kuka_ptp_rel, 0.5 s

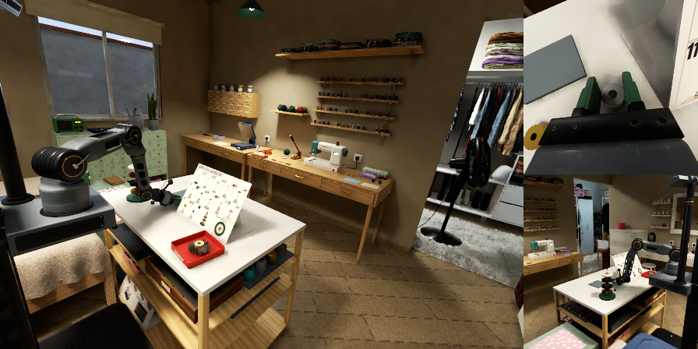R joints -28 72 98 -134 59 -8, 583 152 817, 89 -22 -41, -24 -97 0, 36. Torso joints 590. Base. Camera -70 -1037 1428, 72 62 -31, 67 -74 8

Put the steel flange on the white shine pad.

PTP_REL {A1 -7.89, A2 -16.61, A3 10.69, A4 9.16, A5 -2.82, A6 -6.36}
GRIP(0.4)
